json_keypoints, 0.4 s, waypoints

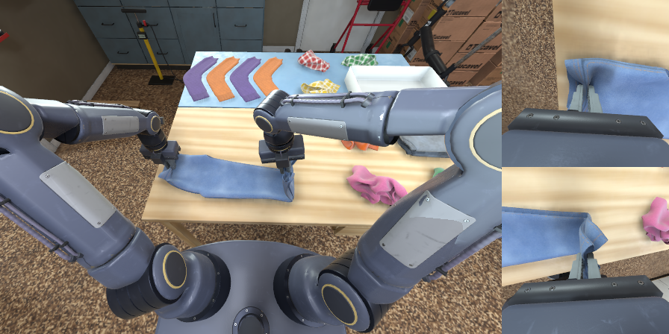R 359 -89 938, 0 -24 -97, 0 -97 24, 8. L 434 312 820, 1 0 -100, 0 -100 0, 9. Base. Camera 42 3 1438, 54 2 -84, 3 -100 0
{"right": {"points": [358.5, -60.4, 1054.1, 358.9, -75.5, 934.3, 359.0, -102.6, 940.9]}, "left": {"points": [433.3, 312.2, 939.8, 434.3, 297.2, 819.8, 434.2, 326.1, 819.7]}, "base": [0.0, 0.0, 0.000]}

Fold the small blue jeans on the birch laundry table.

{"right": {"points": [360.0, -49.4, 1051.7, 360.3, -67.8, 932.4, 360.4, -92.3, 938.9]}, "left": {"points": [432.9, 312.1, 936.8, 433.4, 299.5, 816.8, 433.4, 323.6, 816.7]}, "base": [0.0, 0.2, 0.000]}
